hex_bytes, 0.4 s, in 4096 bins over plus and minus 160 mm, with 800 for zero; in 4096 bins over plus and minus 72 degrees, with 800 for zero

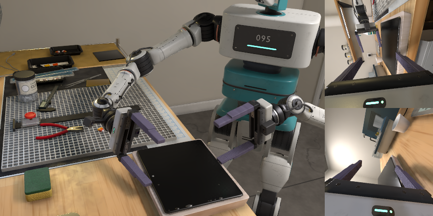R -14 533 701, 60 13 -79, -22 97 -1, 128. L 178 535 797, -86 22 -45, 18 97 14, 128. Camera 638, 1 47 88, 100 -2 0

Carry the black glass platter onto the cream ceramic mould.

8EB7F57907E18447B80007FC84B7687AD80F803000
